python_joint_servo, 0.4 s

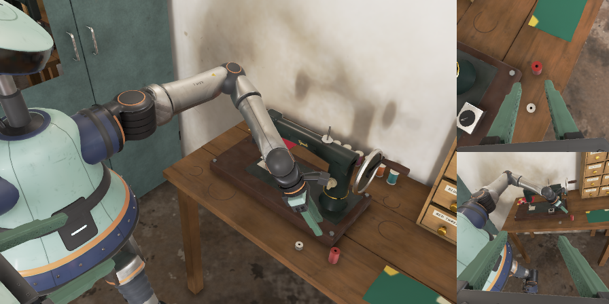R joints 82 37 -36 92 -48 90 -13, 376 -74 518, -24 87 -43, 94 10 -32, 80. L joints 88 87 -108 111 -128 56 70, 438 489 125, 45 26 -85, 51 -86 1, 36. Torso joints 354. Camera 728 -172 928, -53 57 -63, 73 68 0
right.servo_j([1.430, 0.650, -0.628, 1.614, -0.838, 1.569, -0.221])
right.gripper.move(0.080)
left.servo_j([1.530, 1.522, -1.878, 1.937, -2.240, 0.985, 1.219])
left.gripper.move(0.036)
torso.move(0.354)

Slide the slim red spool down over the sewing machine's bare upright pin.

right.servo_j([1.430, 0.650, -0.628, 1.613, -0.837, 1.570, -0.222])
left.servo_j([1.470, 1.429, -1.901, 1.820, -2.264, 0.921, 1.265])
